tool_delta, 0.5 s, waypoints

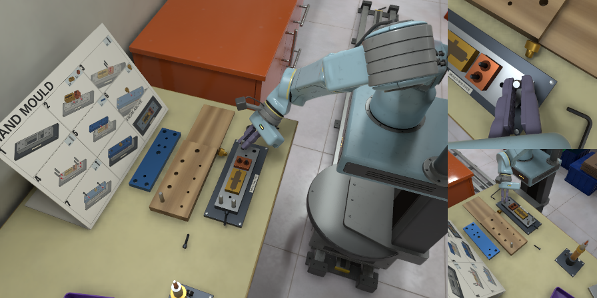R 49 732 603, -64 70 -31, -44 1 90, 8. Camera 1520, 0 79 62, 100 1 0

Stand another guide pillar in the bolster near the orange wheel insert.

R499500501500499500515
